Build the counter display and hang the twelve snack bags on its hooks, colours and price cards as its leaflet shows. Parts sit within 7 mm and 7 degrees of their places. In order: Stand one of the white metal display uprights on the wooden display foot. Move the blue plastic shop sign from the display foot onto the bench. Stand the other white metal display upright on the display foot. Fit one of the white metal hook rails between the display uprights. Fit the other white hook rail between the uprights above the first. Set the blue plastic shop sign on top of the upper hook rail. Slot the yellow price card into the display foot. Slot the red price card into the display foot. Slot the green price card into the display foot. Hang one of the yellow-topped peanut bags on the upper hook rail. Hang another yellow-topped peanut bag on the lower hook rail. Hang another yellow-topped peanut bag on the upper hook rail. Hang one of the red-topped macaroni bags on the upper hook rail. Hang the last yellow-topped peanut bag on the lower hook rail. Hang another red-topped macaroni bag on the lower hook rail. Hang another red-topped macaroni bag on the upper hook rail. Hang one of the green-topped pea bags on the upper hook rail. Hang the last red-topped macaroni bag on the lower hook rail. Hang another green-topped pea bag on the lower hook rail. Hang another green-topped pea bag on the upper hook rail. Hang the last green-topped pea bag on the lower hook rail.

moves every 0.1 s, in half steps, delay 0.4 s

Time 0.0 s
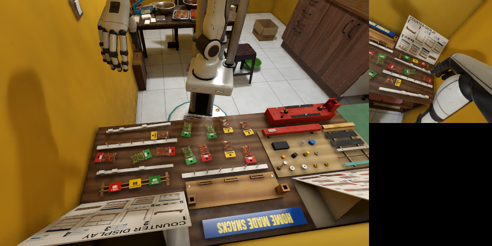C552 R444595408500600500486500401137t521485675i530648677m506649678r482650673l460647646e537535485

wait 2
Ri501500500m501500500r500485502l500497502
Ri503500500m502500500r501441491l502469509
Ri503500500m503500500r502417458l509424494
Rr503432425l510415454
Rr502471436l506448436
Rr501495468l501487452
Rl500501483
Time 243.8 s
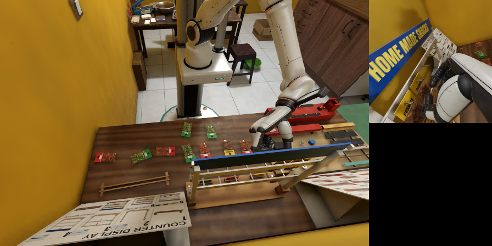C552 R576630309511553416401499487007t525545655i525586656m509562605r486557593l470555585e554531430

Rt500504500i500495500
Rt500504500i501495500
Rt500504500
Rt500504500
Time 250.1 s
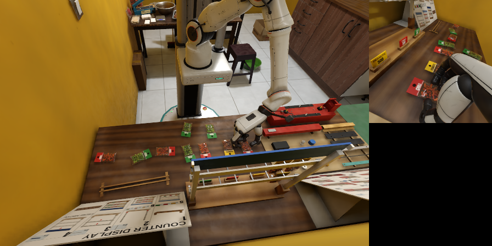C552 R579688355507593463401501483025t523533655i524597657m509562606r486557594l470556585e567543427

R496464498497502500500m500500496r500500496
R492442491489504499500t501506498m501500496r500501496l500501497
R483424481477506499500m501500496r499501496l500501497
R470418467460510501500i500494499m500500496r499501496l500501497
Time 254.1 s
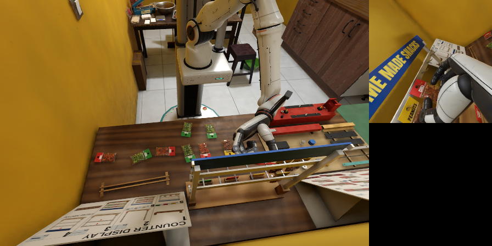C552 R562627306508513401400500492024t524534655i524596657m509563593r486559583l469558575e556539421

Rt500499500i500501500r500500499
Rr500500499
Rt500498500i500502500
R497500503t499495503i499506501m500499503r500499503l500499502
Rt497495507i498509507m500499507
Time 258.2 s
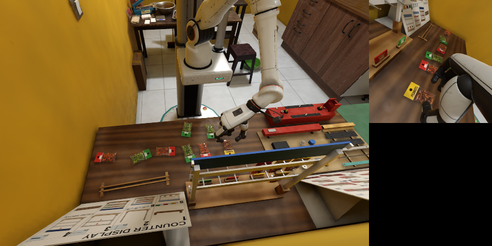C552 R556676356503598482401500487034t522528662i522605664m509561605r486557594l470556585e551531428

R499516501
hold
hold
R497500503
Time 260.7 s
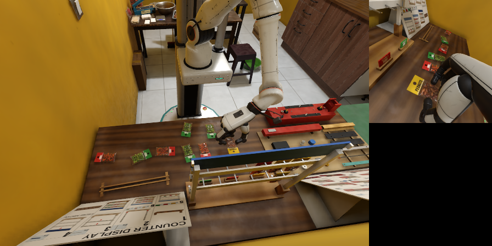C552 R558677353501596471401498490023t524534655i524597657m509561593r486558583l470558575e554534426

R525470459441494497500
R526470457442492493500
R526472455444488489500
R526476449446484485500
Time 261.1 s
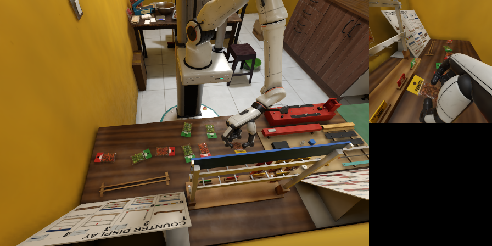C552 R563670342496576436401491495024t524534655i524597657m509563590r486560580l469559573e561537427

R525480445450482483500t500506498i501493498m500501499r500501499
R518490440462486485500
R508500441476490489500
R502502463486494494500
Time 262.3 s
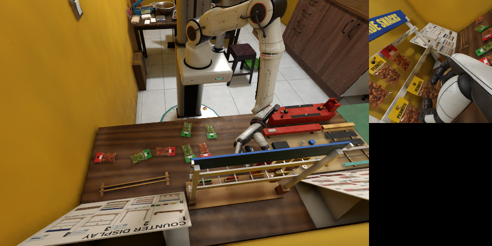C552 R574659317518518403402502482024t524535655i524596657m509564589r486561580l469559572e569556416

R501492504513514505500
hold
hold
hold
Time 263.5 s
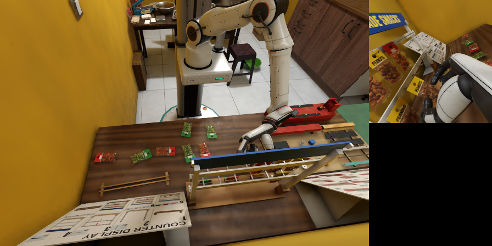C552 R574658316497533406400496502024t524535655i524596657m509564589r486561580l469559572e571556418

R501500477
hold
R499496501
hold
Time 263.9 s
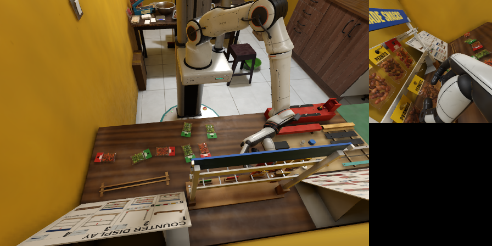C552 R575659311497533406400496502024t524535655i524596657m509564589r486561580l469559572e571559416

hold
hold
hold
hold
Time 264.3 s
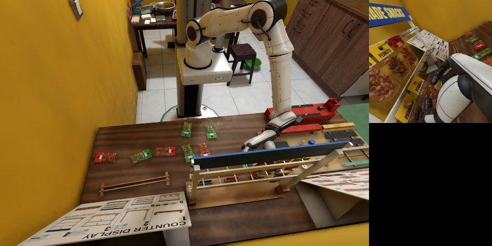C552 R575659308497533406400496502024t524535655i524596657m509564589r486561580l469559572e571560415

Rt500503499i500496498
Rt499500500i500499500
R499500501t500499500i500501500
Rt500498500i500502500
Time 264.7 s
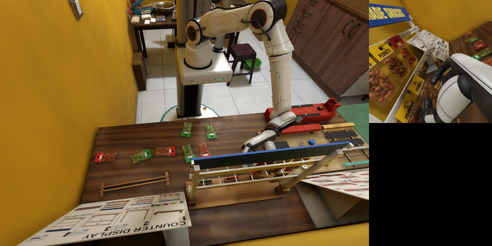C552 R575659308497533406400496502024t524535655i524596657m509564589r486561580l469559572e570560415

Rt500497500i500503500
Rt499494506i499507504m500498506r500500504l500500503
Rt498495508i498508507m500497510r500499506l500498504
Rt498497505i498506505m500497511r500495507l501497508
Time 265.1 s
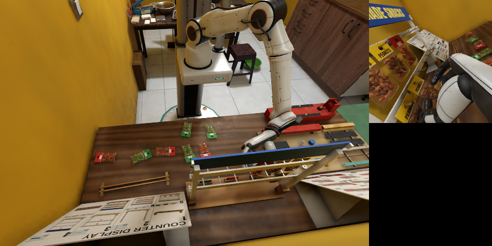C552 R575659308497533406400496502025t523534655i524596657m509564589r486561580l469559572e570560415

Rt499500501i499502502m500500509r500498508
Rm500501506r500501505l500500504
Rt500500501m500501504r500501505l500500502
R498496504l501500502
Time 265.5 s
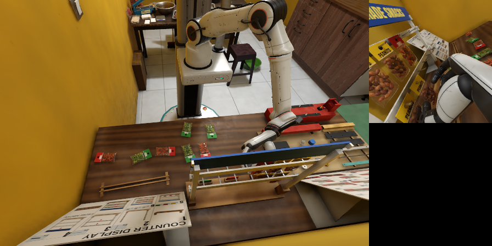C552 R575659308497533406400496502033t522528660i523603661m509562595r486560583l469558575e571560414

R497494508l501500502
R498492513r500499501l501500502
R499490520
R500488530
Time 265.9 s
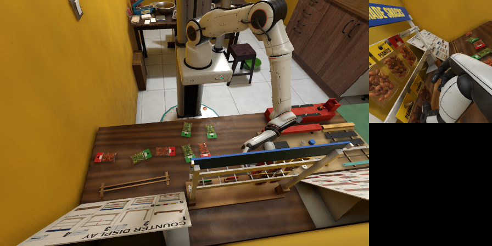C552 R575659308497533406400496502034t522528662i522605663m509562605r486558592l469556582e571560414

R494488541503502500500
R485488552506502500500
R462500553518502502500
R426520546535504503500
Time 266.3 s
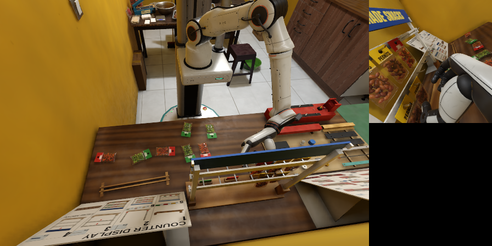C552 R575658312497533406400496502035t522528662i522605663m509562605r486557594l470556584e571558416

R402534541545502502500
R397536545550500501500
R401530552551496500500
R404528558550492498500
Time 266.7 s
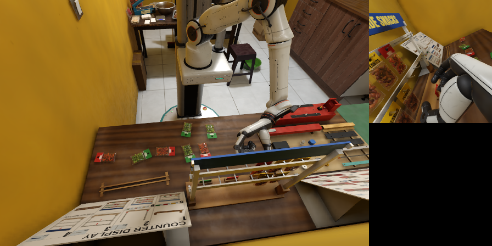C552 R572657321496540408400495502035t521528662i522605663m509562605r486557594l470556584e569551421

R405526565548486497500
R409524569547484495500
R418522564541484495500
R435520551531486496500
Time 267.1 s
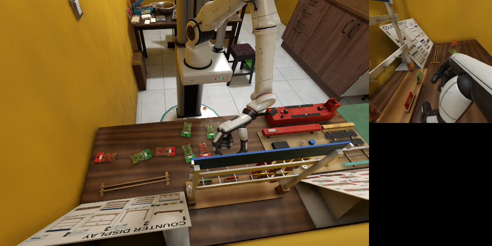C552 R548668333497572431400493497035t521528662i522605663m509562605r486557594l470556584e556538422

R457514533520490498500
R482506516
hold
hold
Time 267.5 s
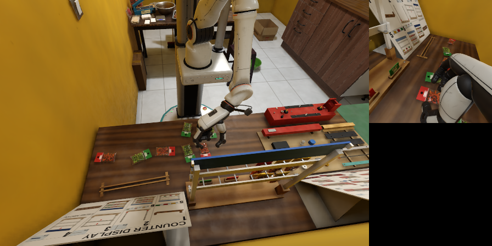C552 R529675348507590457401499483035t521528662i522605663m509562605r486557594l470556584e540528427

hold
hold
hold
hold
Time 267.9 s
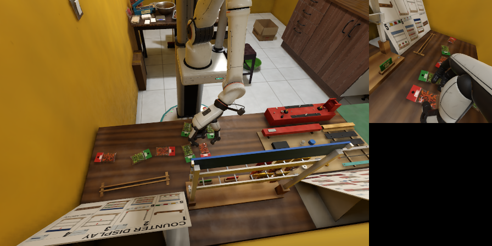C552 R526676351508592463402501480035t521528662i522605663m509562605r486557594l470556584e536526428

R497518500
R497536500
R500540500
R500532500500500503500
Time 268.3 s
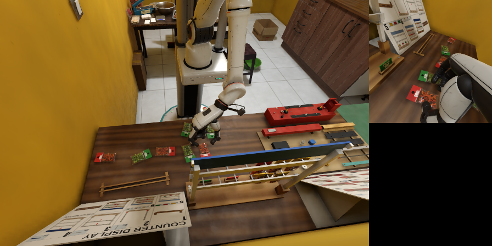C552 R526676351508593463402500480035t521528662i522605663m509562605r486557594l470556584e536526428

R499524501
R499518501500500500500
R499508501
hold
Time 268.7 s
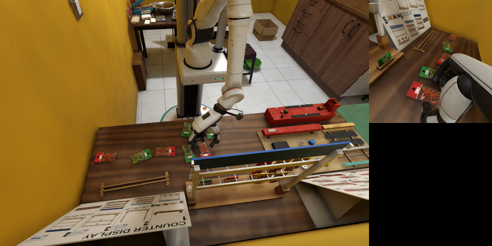C552 R526683351508593463402500480035t521528662i522605663m509562605r486557594l470556584e538530423

hold
R500506500t502505493i502495493
R499510499
R499510499t501504494i501496495
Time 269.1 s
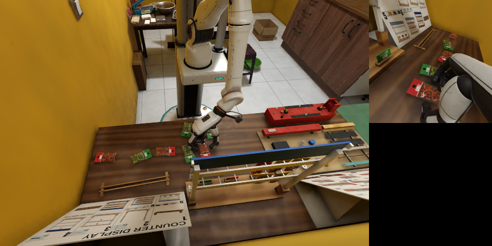C552 R526686350507593463402500480034t522528662i522605663m509562605r486557594l470556584e539533420

R499504499t500502498i500496499
R500502500i500495500
Rt500502500i500499500
Rt500500502i500499499
Rt500502502i501497499m500500497r500501497l500500498
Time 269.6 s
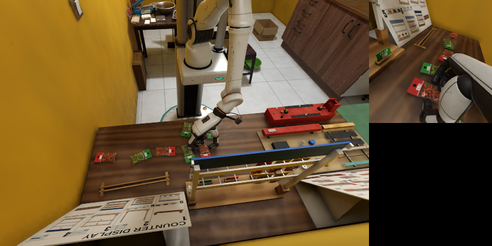C552 R526688350507593463402500480027t524533655i524600657m509562605r486557594l470556584e540534418

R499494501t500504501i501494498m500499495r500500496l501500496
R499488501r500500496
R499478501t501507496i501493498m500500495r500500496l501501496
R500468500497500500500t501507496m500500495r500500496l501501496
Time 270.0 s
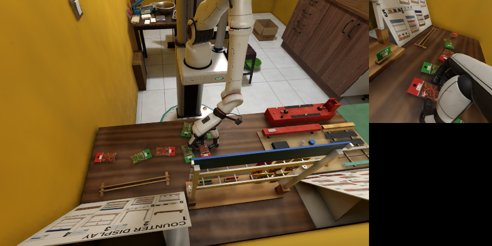C552 R526689350507593463402499480026t523533655i524598656m509562605r486557594l470556584e540535418

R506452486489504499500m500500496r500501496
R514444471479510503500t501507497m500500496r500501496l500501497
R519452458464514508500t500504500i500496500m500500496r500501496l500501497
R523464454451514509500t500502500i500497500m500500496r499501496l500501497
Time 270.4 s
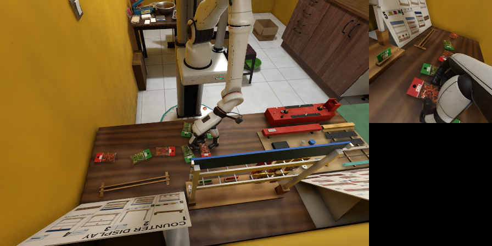C552 R526686350507593463402499480023t523534656i524595655m509561599r486557589l470556580e539533420

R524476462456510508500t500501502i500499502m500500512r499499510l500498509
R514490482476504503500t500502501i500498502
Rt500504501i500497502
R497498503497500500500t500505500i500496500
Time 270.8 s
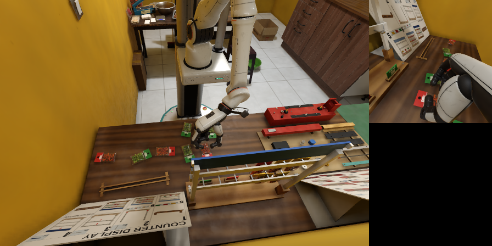C552 R528675344502586449401495487013t524541653i525589654m509561593r486558584l470558575e541531423

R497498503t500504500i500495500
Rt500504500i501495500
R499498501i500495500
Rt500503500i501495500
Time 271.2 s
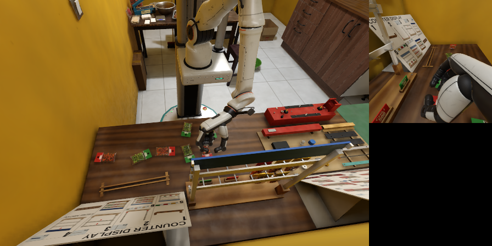C552 R532672337497574433401490493009t524544654i525587657m509561605r486557593l469556584e547535420

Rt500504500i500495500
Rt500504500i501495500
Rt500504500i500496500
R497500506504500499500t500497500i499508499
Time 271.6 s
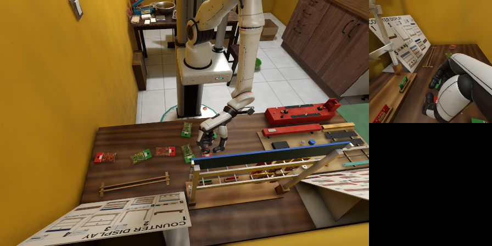C552 R531672338497574432401490493001t524549655i526581657m509561605r486557593l469556584e547535420

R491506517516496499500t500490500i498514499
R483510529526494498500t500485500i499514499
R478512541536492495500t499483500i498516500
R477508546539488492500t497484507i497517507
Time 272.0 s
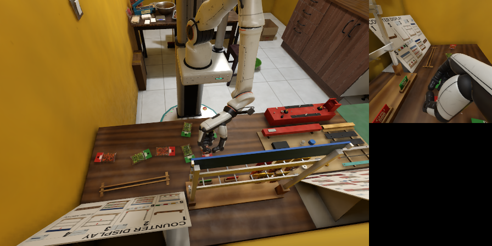C552 R531672338497574432401490493000t524553655i526576657m509561605r486557593l469556584e547535420

R480504540533488492500
R485502528523490493500
R494500514
R497500506
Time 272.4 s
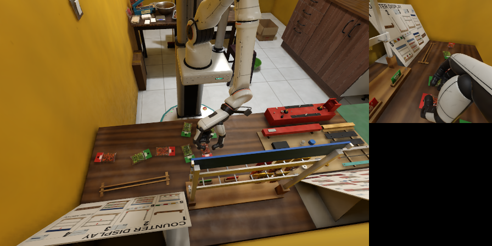C552 R529675344501585447401493487017t524538655i525592656m509561605r486557593l469556584e542531424

hold
hold
R503516497501498501500
R507534496501496501500
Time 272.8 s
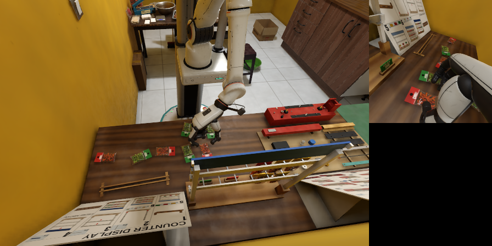C552 R526676351508592462402500480034t521528662i522605663m509561605r486557593l469556584e536526428

R506540497500496500500
R503536500
R500526503
R499516501500500500500
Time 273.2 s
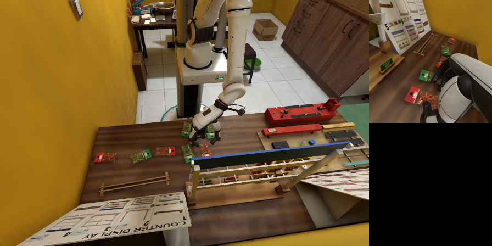C552 R526677351508593463402500479034t521528662i522605663m509561605r486557593l469556584e537527427

R499508501
hold
hold
R499504501t501502496i501497495
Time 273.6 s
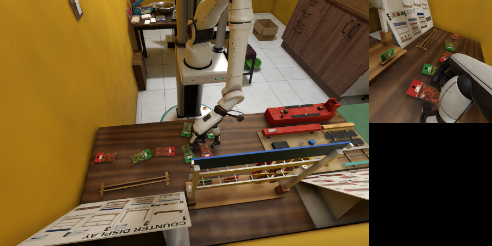C552 R527686350508593463403500477034t521528662i522605663m509561605r486557593l469556584e539532421

R499510499t502505493i502495493
R499510499i501495494
R499504499t500503497i500496498
R500500500t500502499i500495500
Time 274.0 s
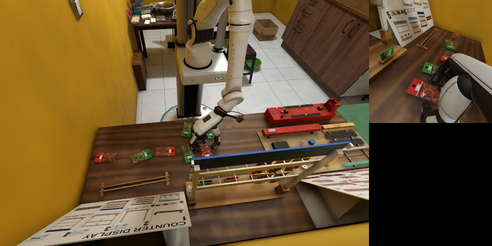C552 R527687350509593463403500477034t522528661i522605663m509561605r486557593l469556584e540533420

R500500500t500502500
Rt500499502i500500499
R499498501t500502502i500498499m500500498r500500498l501500498
R499494501t500504500i501496498m500499495r500500496l501501496
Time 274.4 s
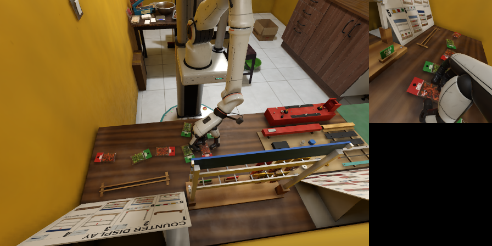C552 R527689350508593463403500477026t523533654i524599656m509561605r486557593l469556584e540534418

R499488501t500505500r500500496
R499478501t501505497i501495499m500500495r500500496l501501496
R500470500t501507497i501494500m500500495r500501496l501501497
R509458486489502502500r500501496l500501497
